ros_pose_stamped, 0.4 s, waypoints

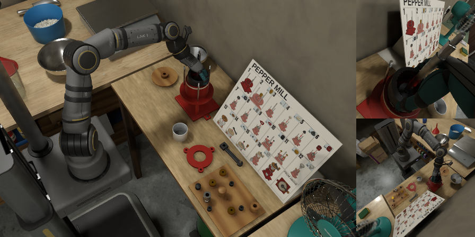R 553 52 183, 26 11 -96, 17 -98 -7, 70, tips 13 -2 104, 17 81 105, 3 82 105. Base. Camera -2 -683 1183, 31 49 -81, 84 -54 0
pose: {position: {x: 0.5535, y: 0.0520, z: 0.1834}, orientation: {x: -0.986, y: -0.081, z: -0.137, w: 0.047}}
gripper: {position: 0.0702}
thumb: {thumb_x: 0.0132, thumb_y: -0.0016, thumb_z: 0.1044}
index: {index_x: 0.0172, index_y: 0.0807, index_z: 0.1054}
middle: {middle_x: 0.0029, middle_y: 0.0818, middle_z: 0.1053}
base: {forward: 0.0000, left: 0.0000, turn_left: 0.000}

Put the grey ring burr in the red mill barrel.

pose: {position: {x: 0.5534, y: 0.0533, z: 0.1816}, orientation: {x: -0.987, y: -0.084, z: -0.139, w: 0.020}}
gripper: {position: 0.0554}
thumb: {thumb_x: 0.0139, thumb_y: 0.0266, thumb_z: 0.1024}
index: {index_x: 0.0167, index_y: 0.0626, index_z: 0.1063}
middle: {middle_x: 0.0030, middle_y: 0.0739, middle_z: 0.1053}
